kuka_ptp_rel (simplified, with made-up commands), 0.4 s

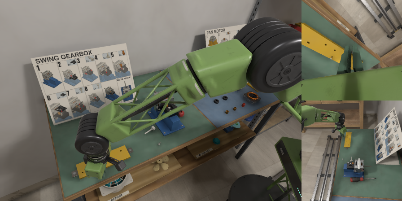R joints -15 49 79 0 52 13, 968 249 19, 0 0 -100, -4 100 0, 8. Torso joints 562. Base. Camera 794 536 680, 7 -74 -67, -98 -16 8

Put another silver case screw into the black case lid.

PTP_REL {A1 -0.02, A2 -1.43, A3 2.02, A4 -5.57, A5 2.67, A6 -0.61}
GRIP(0.5)
